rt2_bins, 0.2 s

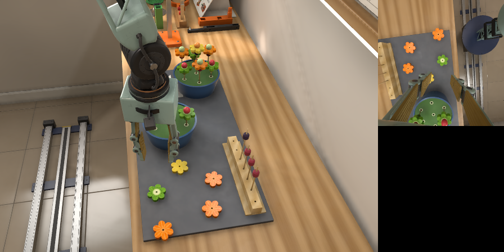R 552 248 940, 1 6 -100, -97 26 0, 66. Camera 534 -356 1648, 12 69 -71, 99 -17 1

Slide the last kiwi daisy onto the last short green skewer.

0 122 105 99 124 130 122 159
